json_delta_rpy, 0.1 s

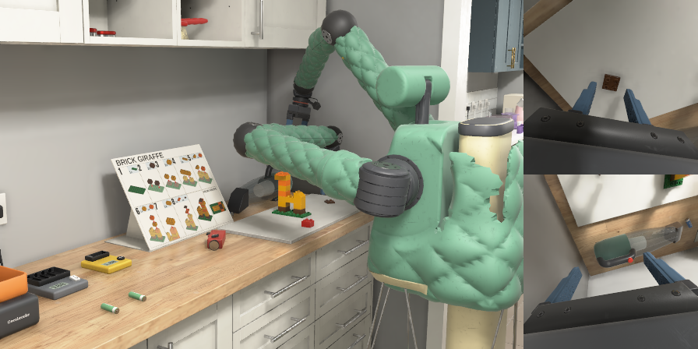R 732 -467 259, 11 14 -98, -1 99 14, 110. L 551 -426 61, 0 0 -100, 65 76 0, 50. Camera -544 1833 576, 52 -84 -18, -85 -53 0

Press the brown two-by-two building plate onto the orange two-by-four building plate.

{"right": {"position": {"x": 0.0, "y": 0.1, "z": 0.0}}, "left": {"position": {"x": -0.1, "y": -0.4, "z": -0.2}}}
